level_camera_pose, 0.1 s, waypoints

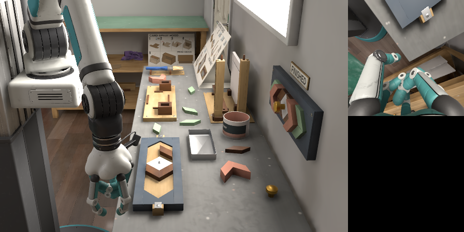R -143 536 719, 0 100 0, 7 0 -100, 49, tips 0 -32 147, -21 8 87, 19 26 147, -19 26 147, 15 6 111. Base. Camera 622, 0 41 91, 100 0 0
R464634430500600500507500400049t500500500i500500500m500500500r500500500l500500500 B500500500

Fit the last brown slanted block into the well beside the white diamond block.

R468634433500600500515500401049i501499507l506501487
